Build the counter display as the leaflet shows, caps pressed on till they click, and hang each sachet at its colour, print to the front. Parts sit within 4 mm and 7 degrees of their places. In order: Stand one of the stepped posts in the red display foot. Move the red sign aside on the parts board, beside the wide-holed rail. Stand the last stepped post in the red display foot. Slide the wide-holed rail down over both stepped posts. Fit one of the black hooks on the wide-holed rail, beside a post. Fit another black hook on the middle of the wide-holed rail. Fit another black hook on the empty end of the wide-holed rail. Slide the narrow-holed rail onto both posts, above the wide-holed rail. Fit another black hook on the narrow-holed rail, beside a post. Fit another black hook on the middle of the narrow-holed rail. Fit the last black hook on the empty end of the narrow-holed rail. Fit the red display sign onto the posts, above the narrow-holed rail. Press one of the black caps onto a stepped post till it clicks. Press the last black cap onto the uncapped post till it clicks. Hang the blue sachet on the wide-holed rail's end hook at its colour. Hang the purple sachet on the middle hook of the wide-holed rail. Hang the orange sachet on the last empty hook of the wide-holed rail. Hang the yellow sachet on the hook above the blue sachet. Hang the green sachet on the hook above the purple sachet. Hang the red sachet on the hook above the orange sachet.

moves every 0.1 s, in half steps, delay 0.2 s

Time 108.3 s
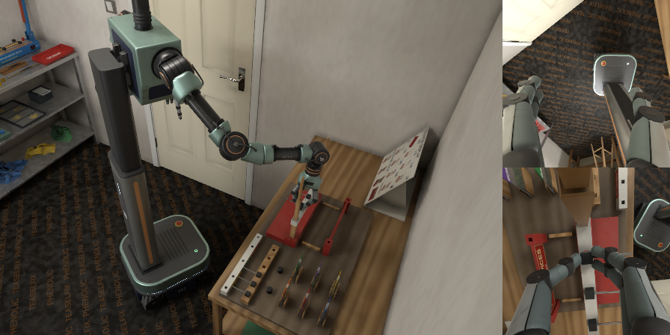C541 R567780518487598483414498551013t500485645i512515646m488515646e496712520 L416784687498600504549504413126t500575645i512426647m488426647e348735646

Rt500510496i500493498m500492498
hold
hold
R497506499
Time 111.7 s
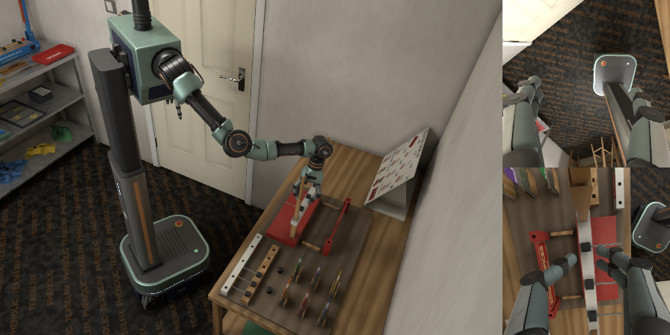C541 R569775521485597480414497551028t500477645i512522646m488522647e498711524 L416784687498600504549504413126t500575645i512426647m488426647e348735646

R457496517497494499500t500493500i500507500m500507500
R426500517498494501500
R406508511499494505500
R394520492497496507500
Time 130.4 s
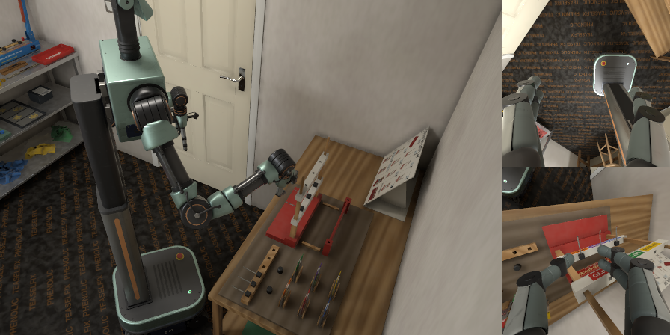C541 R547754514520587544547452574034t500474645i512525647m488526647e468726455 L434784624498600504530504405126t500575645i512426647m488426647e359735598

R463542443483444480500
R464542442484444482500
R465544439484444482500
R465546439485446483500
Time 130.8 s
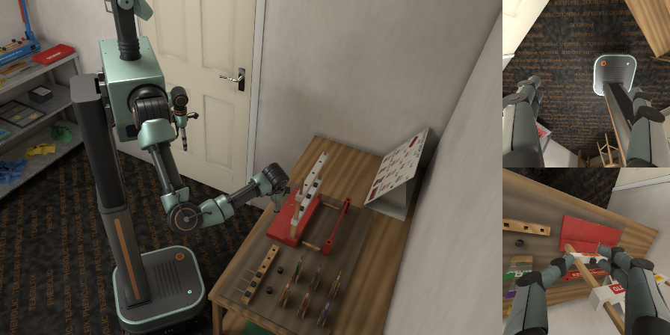C541 R540762503516590541507457590034t500474645i512525647m488526647e461720442 L434784624498600504530504405126t500575645i512426647m488426647e359735598

R466550434484444482500
R469552434484444482500
R470554432484444482500
R471556429485444483500
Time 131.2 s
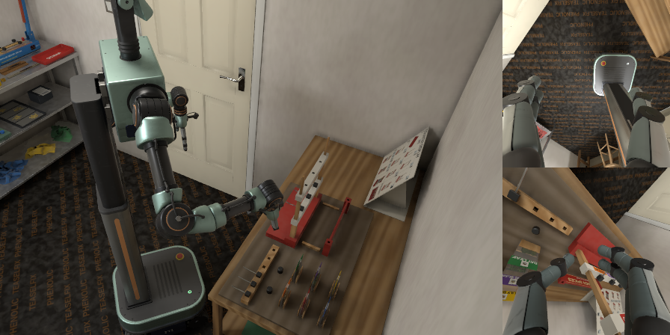C541 R533773489512592537466469589034t500474645i512525647m488526647e456711432 L434784624498600504530504405126t500575645i512426647m488426647e359735598

R473560425484444482500
R475564424483446480500
R476570423485448479500
R478574429487454482500
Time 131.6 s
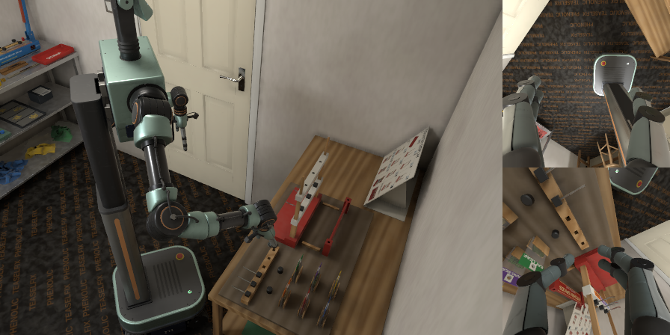C541 R528786474511594531431485570034t500474645i512525647m488526647e452705427 L434784624498600504530504405126t500575645i512426647m488426647e359735598

R484564451490468487500
R490550473493480493500
R495532489
R496518498
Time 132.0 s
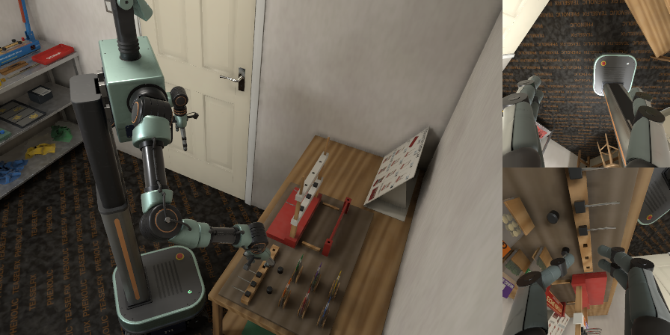C541 R524800461513595527413498549034t500474645i512525647m488526647e448707428 L434784624498600504530504405126t500575645i512426647m488426647e359735598

R498508501
hold
R498500501
hold
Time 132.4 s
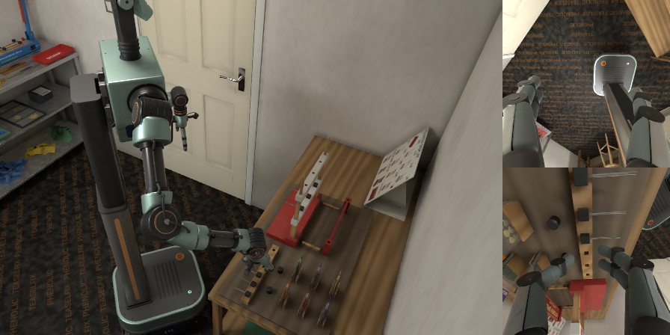C541 R524804460513596526412499547034t500474645i512525647m488526647e447712430 L434784624498600504530504405126t500575645i512426647m488426647e359735598

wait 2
R499498503499500498500
R498502501
R498522501
R500542500
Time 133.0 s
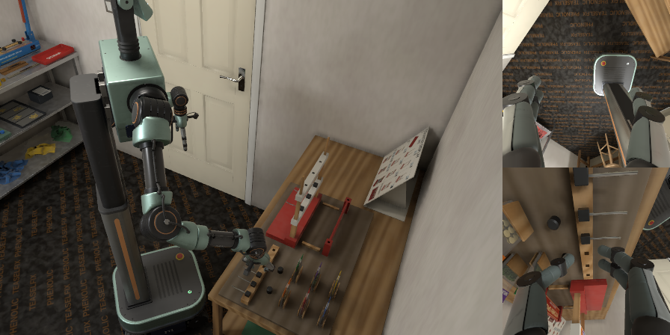C541 R524804460514596526412500547034t500474645i512525647m488526647e447712431 L434784624498600504530504405126t500575645i512426647m488426647e359735598

R501550502
R499546503
R498532501
R498516501500500500500
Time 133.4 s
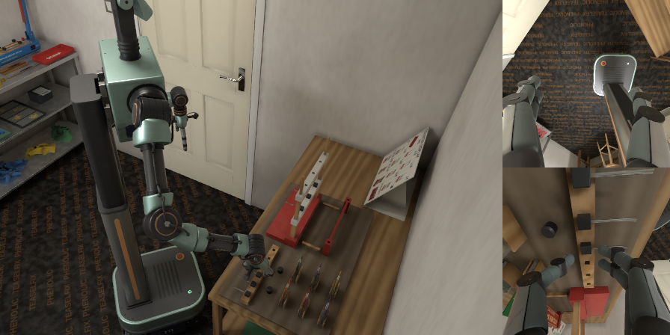C541 R524813460514596526412500547034t500474645i512525647m488526647e446718436 L434784624498600504530504405126t500575645i512426647m488426647e359735598

hold
R498500501
hold
hold
hold
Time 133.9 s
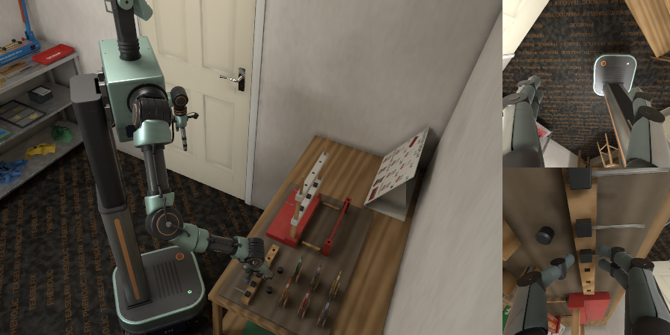C541 R524816460513596526412500547034t500474645i512525647m488526647e447722440 L434784624498600504530504405126t500575645i512426647m488426647e359735598

hold
Rt500504500i500494500m500495500
hold
Rt500504500i500494500m500495500
Rt500504500i500494499m500495500
Rt500504501i500494500m500495500
Rt500504500i500494500m500495500
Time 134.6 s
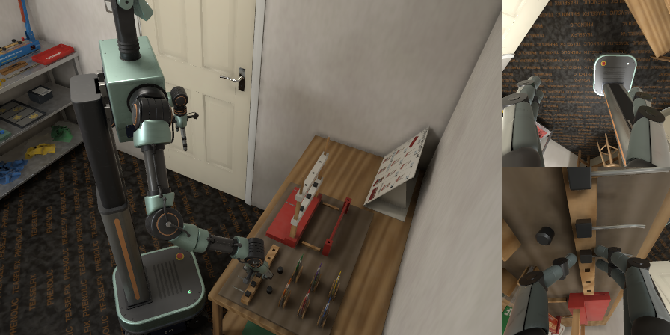C541 R524816460513596526412500547026t500477645i512520647m488521647e447722440 L434784624498600504530504405126t500575645i512426647m488426647e359735598

Rt500504500i500495500m500495500
Rt500505500i500494500m500495500
Rt500505500i500493499m500495500
Rt500501500i500498499m500499500
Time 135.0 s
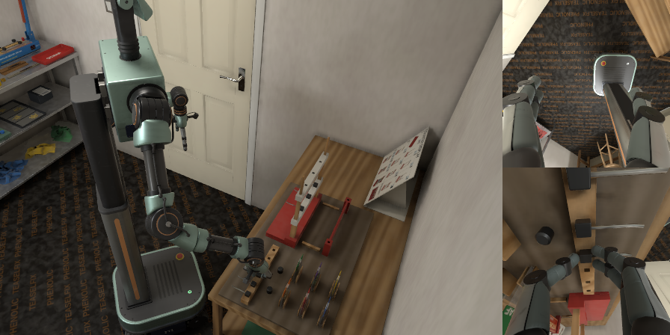C541 R524816460513596526412500547017t500481645i512515647m488516647e447722440 L433784624498600504530504405126t500575645i512426647m488426647e359735598

Rt500504498i500494497m500496498
Rt500508496i500492496m500494497
Rt500511495i500489496m500492496
Rm500492497
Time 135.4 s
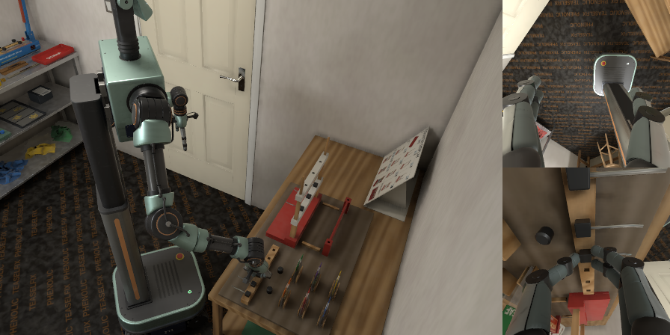C541 R524816460513596526412499547015t500482646i512515647m488515647e447722440 L433784624498600504530504405126t500575645i512426647m488426647e359735598

R500486500
R502466499t500509497m500491497
R502444508500496500500
R501432525503494501500t500506498i500492497m500494498
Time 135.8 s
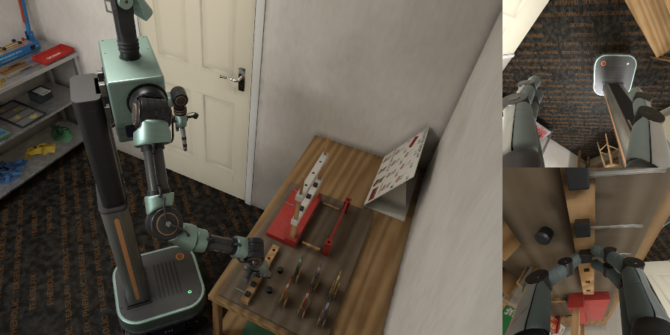C541 R524816460513596526412499547013t500484645i512514647m488514646e446721439 L433784624498600504530504405126t500575645i512426647m488426647e359736598

R503426550504490500500i500493498
R503428573507486500500
R507432587507484500500
R510436593509484499500
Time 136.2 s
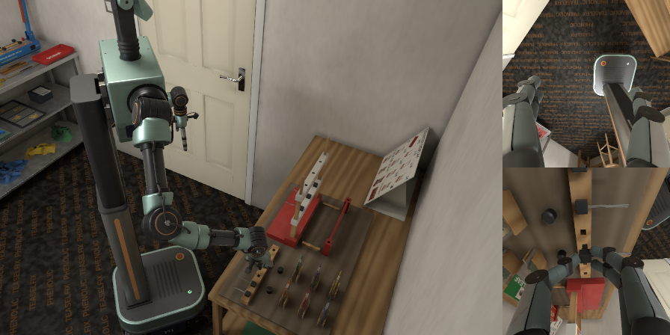C541 R525803465512595528410499543013t500483645i512514647m488514646e447714432 L434784624498600504530504405126t500575645i512426647m488426647e359735598

R514438595511486498500
R517440593510486496500
R520440593510488496500
R523442591509490495500
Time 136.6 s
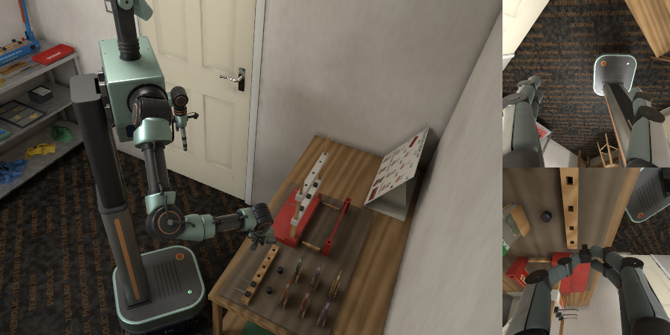C541 R527790483510593534406497533013t500483645i512514647m488514646e449716434 L434784624498600504530504405126t500575645i512426647m488426647e359735598

R528440591509492495500
R530440587509494495500
R533440585509496495500
R538440585507500496500
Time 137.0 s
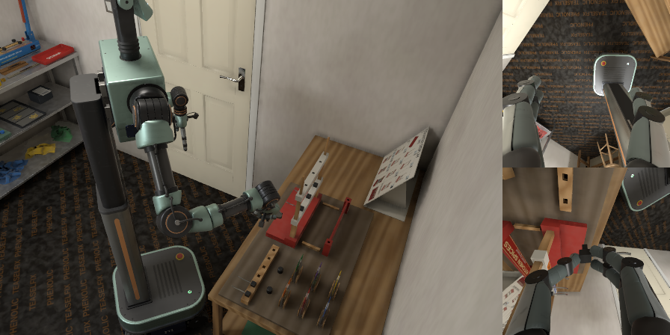C541 R532778502510591541403499526013t500483645i512514647m488514646e454724445 L434784624498600504530504405126t500575645i512426647m488426647e359735598

R543440582504502495500
R547438581504502495500
R552438578503504498500
R556442572502506499500
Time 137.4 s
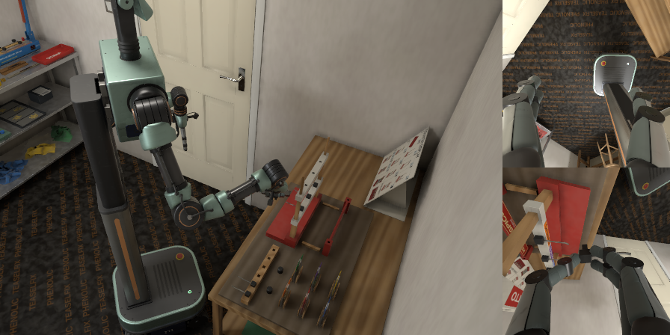C541 R540766520512588545403501525013t500483645i512514647m488514646e462732462 L434784624498600504530504405126t500575645i512426647m488426647e359735598

R561442568500508500500
R567442564498512501500
R572444559495514503500
R579446557491514505500
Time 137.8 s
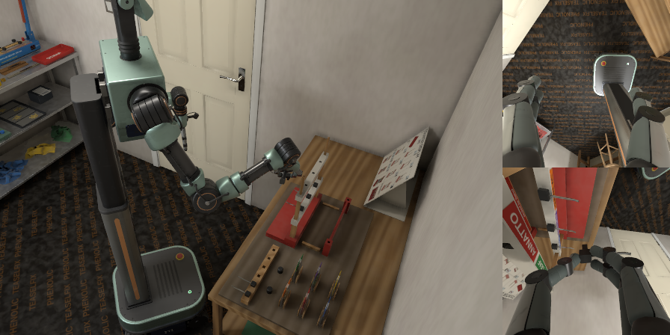C541 R553753535515588546404501529013t500483645i512514647m488514646e475732483 L434784624498600504530504405126t500575645i512426647m488426647e359735598

R582452550490514506500t500509497i500492497
R588454544485516507500t500508497i500493497
R582464534484516508500t500509497i500492497m500494498
R570474525485514509500t500510496i500491497m500493498
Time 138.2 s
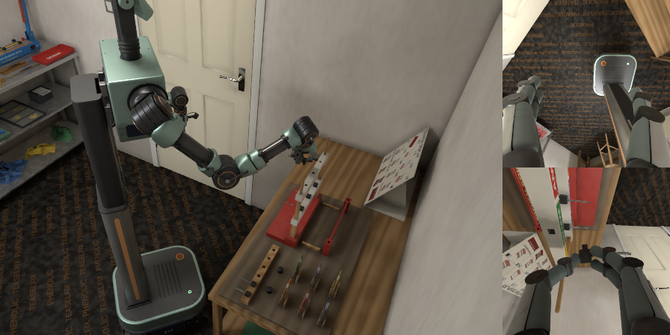C541 R569743547515590540407499538013t500483645i512514647m488514646e491721502 L434784624498600504530504405126t500575645i512426647m488426647e359735598

R549492515486510508500t500511496
R529506506490506506500
R513514502495504503500i500491496
R502516499498502501500t500507497i500493497m500495498
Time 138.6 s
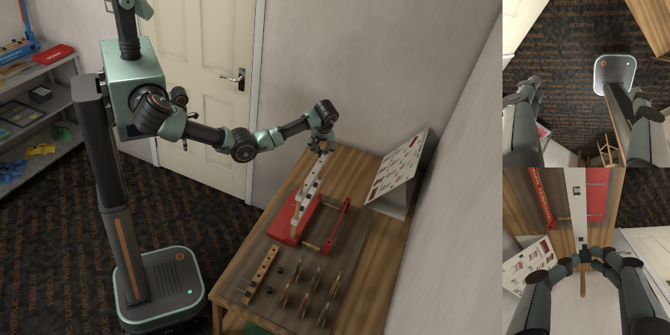C541 R584738553512595528411497546013t500484645i512513647m488514646e503702513 L434784625498600504530504405126t500575645i512426647m488426647e359735598

R497512499
R496508498
hold
hold
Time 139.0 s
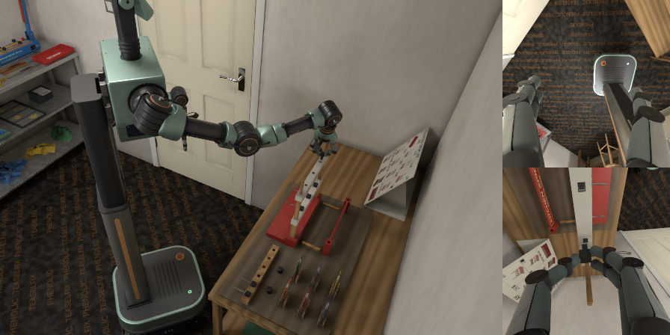C541 R586741553510596526412496548013t500483645i512514647m488514647e505698514 L434784624498600504530504405126t500575645i512426647m488426647e359735598

R497498499
hold
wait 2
R495502499503502501500
R493506497505504501500
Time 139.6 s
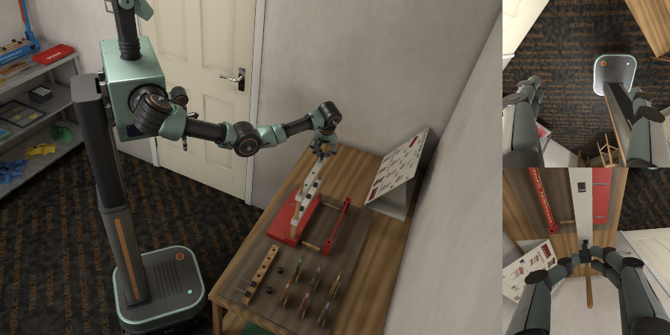C541 R586742553510596526412497548013t500483645i512513647m488514646e505698514 L434784624498600504530504405126t500575645i512426647m488426647e359735598

R493510497
R496510498
R497510499502500499500
R497512499
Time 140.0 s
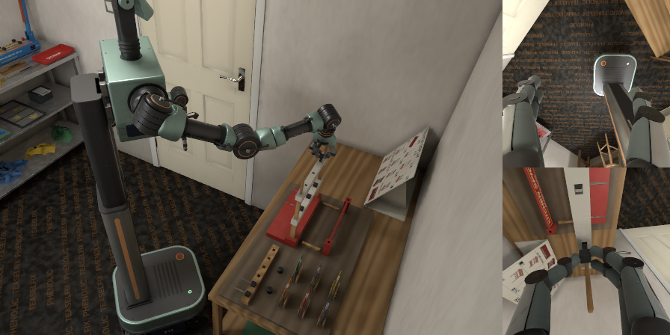C541 R585744553510596528413495549013t500483645i512513647m488514646e504700513 L434784624498600504530504405126t500575645i512426647m488426647e359735598

hold
hold
hold
R497508499
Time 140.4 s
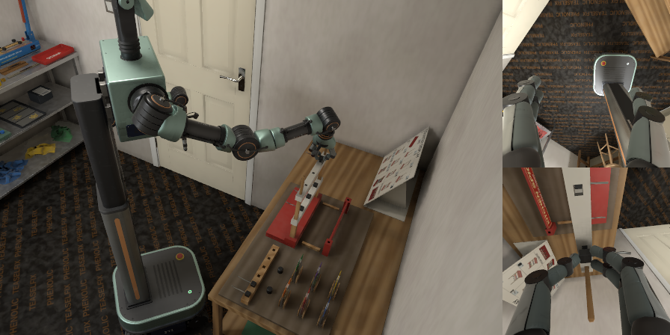C541 R585746553510595529413495549013t500483645i512513647m488514646e504701513 L434784625498600504530504405126t500575645i512426647m488426647e359735598

R497516499
R497516499
R497508499
hold
R496500498
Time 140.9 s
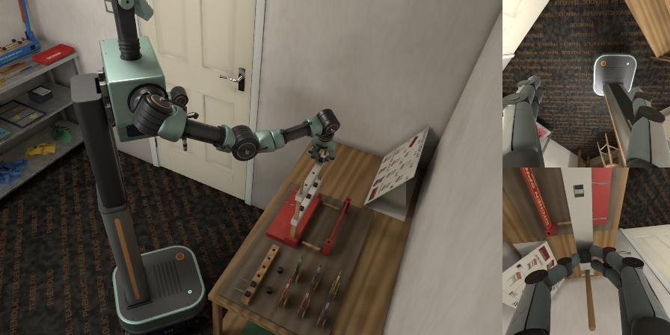C541 R586749553510595528413495549013t500483645i512513647m488514646e503702513 L434784624498600504530504405126t500575645i512426647m488426647e359735598

hold
hold
R497498499
hold
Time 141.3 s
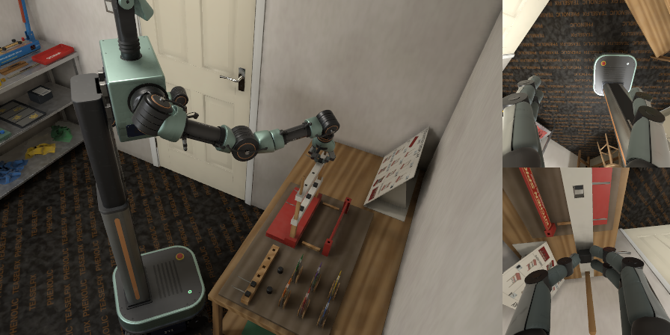C541 R585749553510595528413495549013t500483645i512513647m488514646e503702513 L434784624498600504530504405126t500575645i512426647m488426647e359735598

Rt500504499i500497499m500497499
R497500499t500500501i500499500m500499500
Rt500498500i500501500m500502500
Rt500497500i500503500m500503500
Rt500496499i500504500m500504500
Rt500495500i500508500m500506500
Rt500497500
Rm500504500
Ri500502500
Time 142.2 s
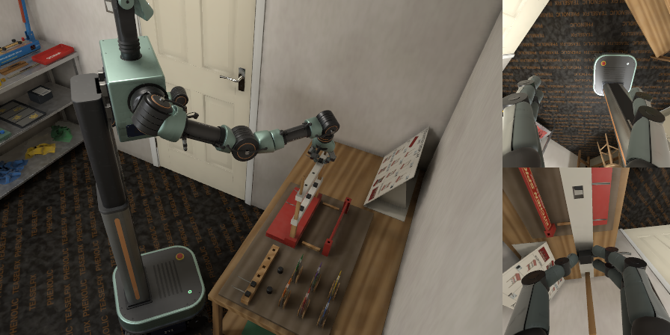C541 R585750553510595528413495549022t500479645i512518647m488518647e503702513 L434784624498600504530504405126t500575645i512426647m488426647e359735598

R497484499t500497500i500503500m500504500
R497462499
R500448488500502500500t500497500
R503452467499504498500
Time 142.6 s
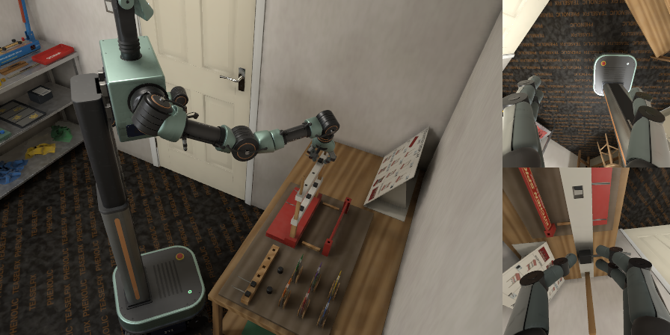C541 R585749553510595528413495549028t500477645i512523647m488522647e503702513 L434784624498600504530504405126t500575645i512426647m488426647e359735598

R506468438498508497500
R507494409497510495500
R506512391496512493500
R501520387498512492500
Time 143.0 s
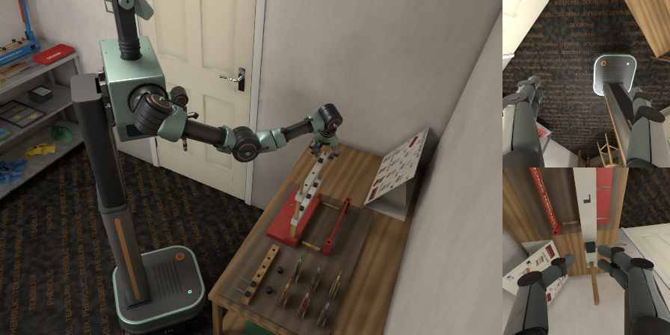C541 R586740547513595527415496552033t500474645i512525647m488525647e504702510 L434784625498600504530504405126t500575645i512426647m488426647e359735598

R497526387496512493500
R490530391496510493500
R483534391494508494500
R475538394495506496500
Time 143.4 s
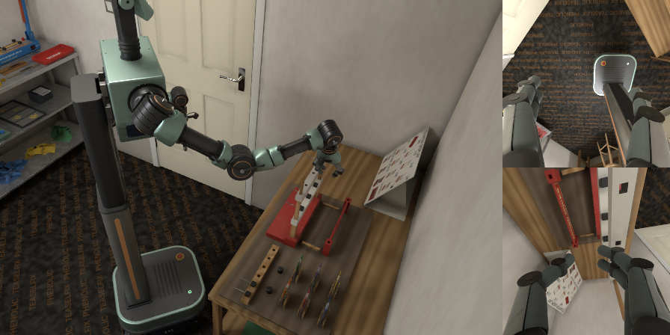C541 R588744524519595524419502559034t500474645i512525647m488525647e501710495 L434784624498600504530504405126t500575645i512426647m488426647e359735598

R468540398493504497500
R462544399493504497500
R455546403492502498500
R448546412493498500500
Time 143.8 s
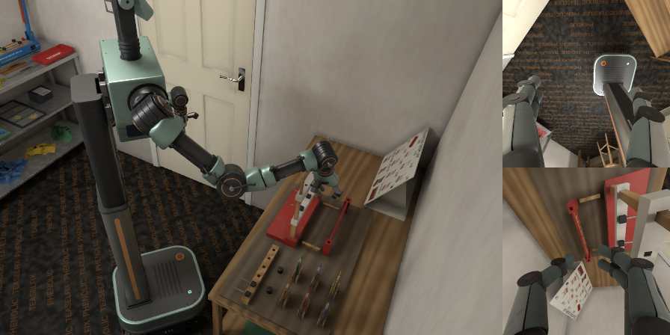C541 R583752502524595519422507563034t500474645i512525647m488525647e493717478 L434784624498600504530504405126t500575645i512426647m488426647e359735598

R440548417491496501500
R433552421490496504500
R427552427491496505500
R424550434491494505500
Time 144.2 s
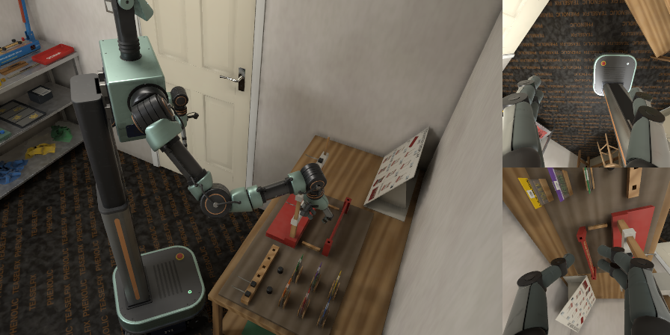C541 R573763482524596514422511562034t500474645i512525647m488525647e482720460 L434784624498600504530504405126t500575645i512426647m488426647e359735598

R419552437491492508500
R415552442490490511500
R412552448491490512500
R411552454491490512500
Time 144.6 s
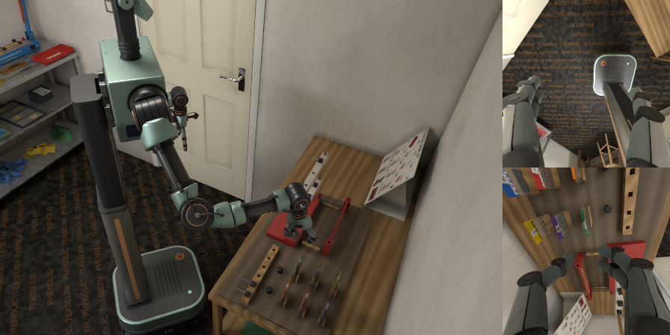C541 R558774468520598508419512558034t500474645i512525647m488525647e469718445 L434784624498600504530504405126t500575645i512426647m488426647e359735598

R407554456492492514500
R405554460492492514500
R406554466495492515500
R408558469497494514500
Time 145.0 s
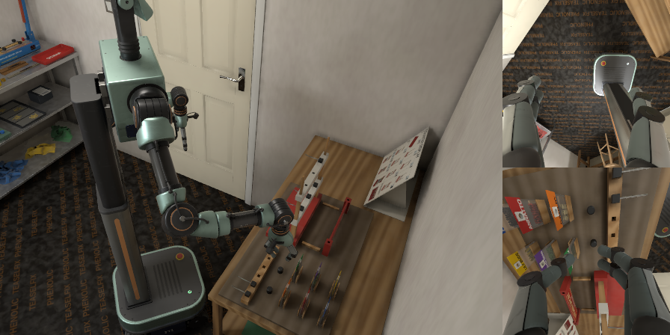C541 R540785457511599503415508551034t500474645i512525647m488525647e458713434 L434784624498600504530504405126t500575645i512426647m488426647e359735598

R425556478499496510500
R448550487500498507500
R474538495500498504500
R491524501
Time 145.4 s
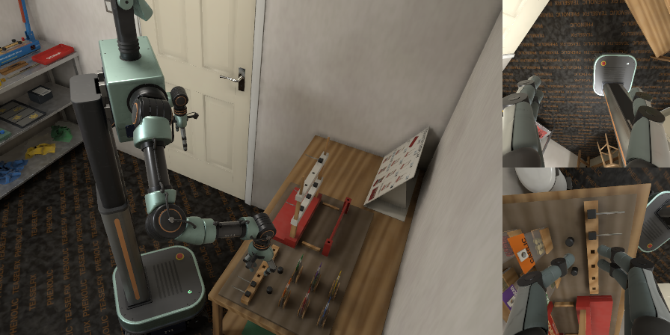C541 R522798451502600501412501547034t500474645i512525647m488525647e450710430 L434784624498600504530504405126t500575645i512426647m488426647e359736598

R498512501
R498504501
R498500501
hold
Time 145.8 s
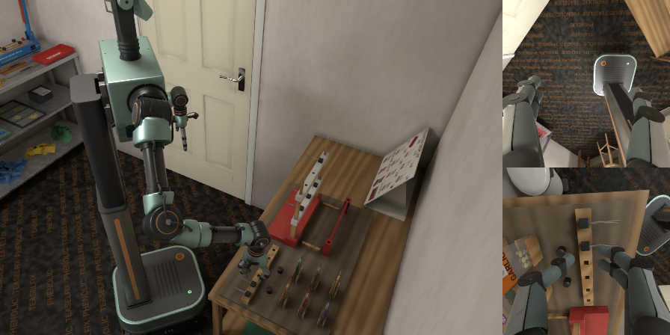C541 R518804450500600501411499547034t500474645i512525647m488525647e448713432 L434784624498600504530504405126t500575645i512426647m488426647e359735598

hold
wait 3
R499498503
hold
R499498503
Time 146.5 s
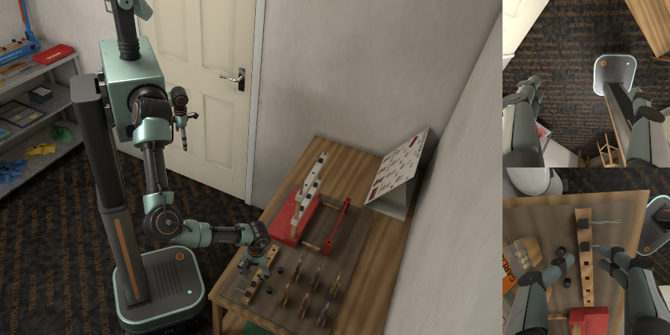C541 R518804450500600501412499547034t500474645i512525647m488525647e448714432 L434784624498600504530504405126t500575645i512426647m488426647e359735598

hold
hold
R500522500
R501546502
R499552503
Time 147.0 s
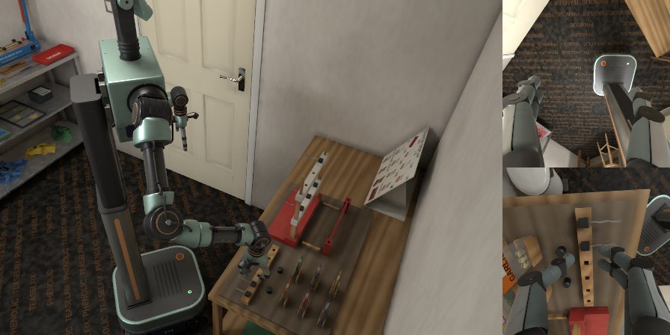C541 R519804450500600501411499547034t500474645i512525647m488525647e448714433 L434784624498600504530504405126t500575645i512426647m488426647e359735598

R499544503
R498530501
R498518501
hold
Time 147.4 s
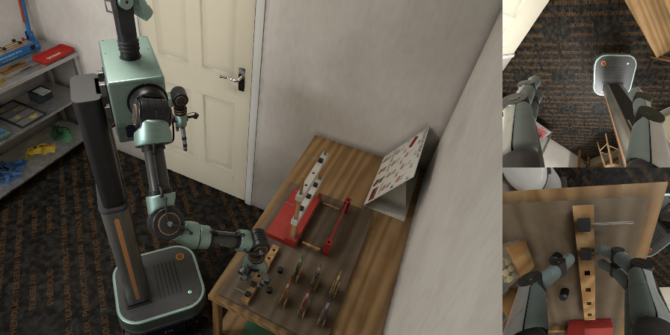C541 R519815450499600501412499547034t500474645i512525647m488525647e448722440 L434784624498600504530504405126t500575645i512426647m488426647e359735598

hold
hold
Rt500505500i500494500m500495500
R498498501
Ri500494500m500495500
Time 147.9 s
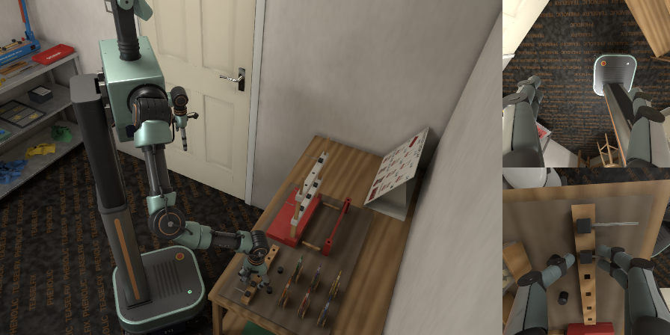C541 R519816450500600501411499547034t500474645i512525647m488525647e448723442 L434784624498600504530504405126t500575645i512426647m488426647e359735598

Rt500505500i500494500m500495500
Rt500505500i500494500m500495500
Ri500494500m500495500
Rt500505500i500494499m500495500
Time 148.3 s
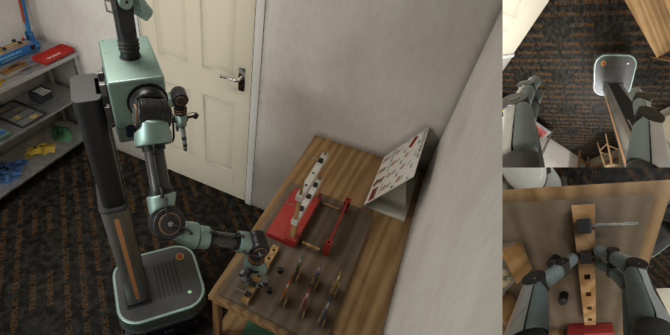C541 R519816450500600501411499547021t500480645i512518647m488519647e448723442 L434784624498600504530504405126t500575645i512426647m488426647e359735598

Rt500500501i500498499m500495500
Rt500499500m500494500
Rt500503499i500496499m500498499
Rt500509497i500494498m500497498
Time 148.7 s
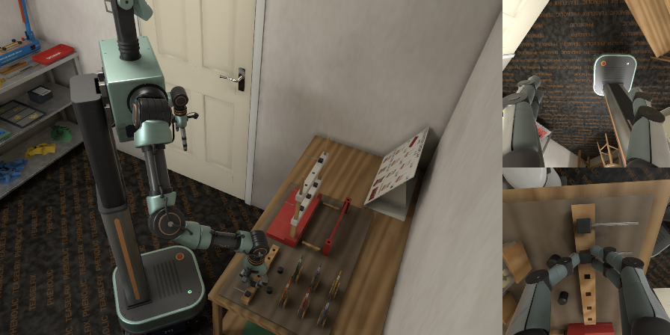C541 R519816451500600501412499547015t500482646i512514647m488514647e448723442 L434784624498600504530504405126t500575645i512426647m488426647e359735598

Rt500510496i500493498m500496498
R500486500m500495498
R498462501i500493498m500494498
R504436502499500498500
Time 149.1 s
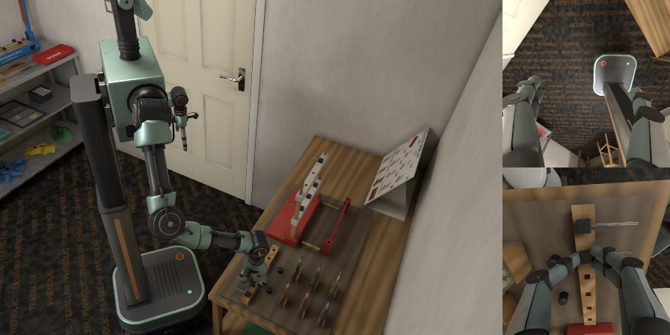C541 R519816450500600501412499547013t500484645i512513647m488514647e448723442 L434784624498600504530504405126t500575645i512426647m488426647e359735598

R513420511
R533410520500498496500
R554412528499498491500
R570416534499500487500
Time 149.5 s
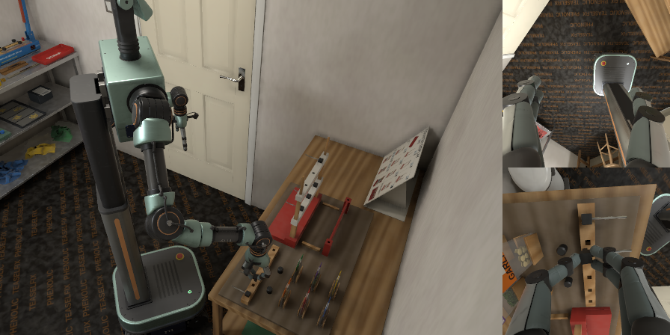C541 R521803452501600500411500546013t500484645i512514647m488514647e448717435 L434784624498600504530504405126t500575645i512426647m488426647e359735598

R577424537499502487500
R583426540500504484500
R583430540500506484500
R583432540502506485500
